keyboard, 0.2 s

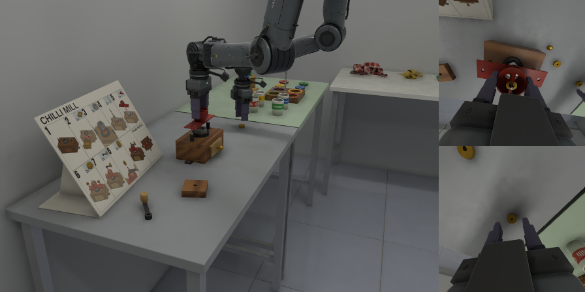R 94 527 1600, 0 100 0, -38 0 93, 46. L -67 429 1335, -1 100 0, 38 0 93, 58. Base. Camera 581, 0 38 92, 100 0 0

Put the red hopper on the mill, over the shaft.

L> f5 x10
